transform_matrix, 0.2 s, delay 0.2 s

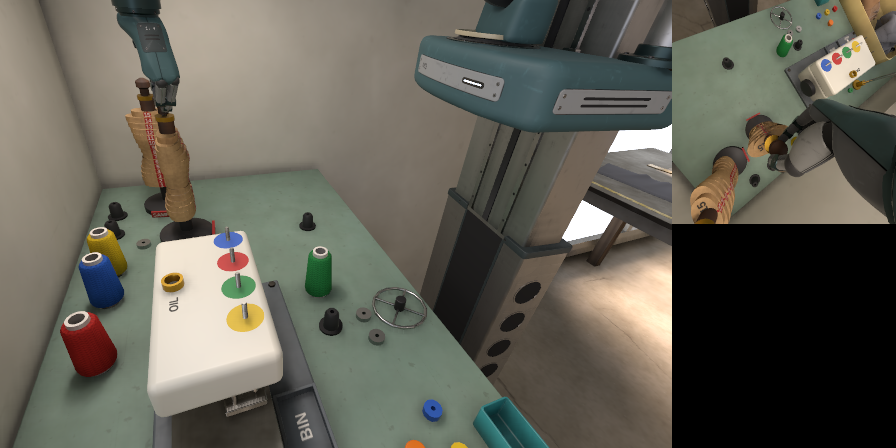R 581 -195 309, 21 -56 -80, -28 75 -60, 11, tips 15 28 124, 15 65 125, 6 44 71. Base. Camera 465 510 478, -27 -79 -54, -96 28 7
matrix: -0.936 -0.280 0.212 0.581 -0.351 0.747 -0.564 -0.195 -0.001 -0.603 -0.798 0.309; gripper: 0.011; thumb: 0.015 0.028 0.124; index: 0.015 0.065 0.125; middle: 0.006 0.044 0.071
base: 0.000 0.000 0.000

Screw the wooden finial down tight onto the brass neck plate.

matrix: -0.853 0.417 -0.315 0.584 0.523 0.681 -0.513 -0.196 0.000 -0.602 -0.799 0.309; gripper: 0.000; thumb: 0.016 0.037 0.122; index: 0.016 0.055 0.123; middle: 0.006 0.044 0.066
